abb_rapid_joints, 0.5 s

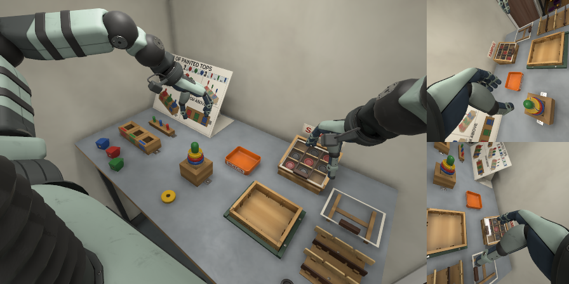R joints 143 43 56 117 48 -12 -45, 479 -134 270, 0 -1 -100, 83 56 -1, 81, tips 13 -11 103, 20 89 104, 5 90 105, -8 34 56. L joints 144 55 53 112 49 -21 -69, 481 205 265, 0 0 -100, -72 69 0, 48, tips 13 -10 105, 18 -70 105, 3 -71 105, -10 -71 102. Torso joints 757. Base. Camera 81 -111 577, 65 42 -63, 54 -84 0
T_ROB_R: MoveAbsJ [143.4,42.7,56.2,116.7,47.8,-11.9,-45.3], vmax, fine, tool0;
T_ROB_R: g_MoveTo 80.6;
T_ROB_R: Set_thumb [12.6,-10.6,103.2];
T_ROB_R: Set_index [19.7,88.9,104.3];
T_ROB_R: Set_middle [5.4,89.6,105.3];
T_ROB_R: Set_ring [-8.2,33.9,55.7];
T_ROB_L: MoveAbsJ [143.5,55.2,53.0,112.1,48.9,-20.7,-68.5], vmax, fine, tool0;
T_ROB_L: g_MoveTo 47.7;
T_ROB_L: Set_thumb [12.8,-9.8,104.5];
T_ROB_L: Set_index [17.6,-69.6,105.3];
T_ROB_L: Set_middle [3.5,-70.6,105.3];
T_ROB_L: Set_ring [-10.4,-70.9,102.1];
Set_torso [757.3];
Set_base [0.0,0.0,0.0];

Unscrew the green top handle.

T_ROB_R: MoveAbsJ [134.2,36.1,54.7,119.4,41.7,0.5,-40.4], vmax, fine, tool0;
T_ROB_R: Set_thumb [12.5,-10.3,103.3];
T_ROB_R: Set_index [19.2,89.0,104.3];
T_ROB_R: Set_middle [5.5,89.6,105.3];
T_ROB_R: Set_ring [-8.4,34.0,55.6];
T_ROB_L: MoveAbsJ [132.9,57.2,46.0,107.9,37.7,-26.5,-93.2], vmax, fine, tool0;
T_ROB_L: g_MoveTo 49.1;
T_ROB_L: Set_thumb [12.4,-8.7,104.5];
T_ROB_L: Set_index [17.6,-70.2,105.1];
T_ROB_L: Set_middle [3.5,-70.3,105.3];
T_ROB_L: Set_ring [-10.4,-70.5,102.1];
Set_base [-0.1,0.2,0.0];
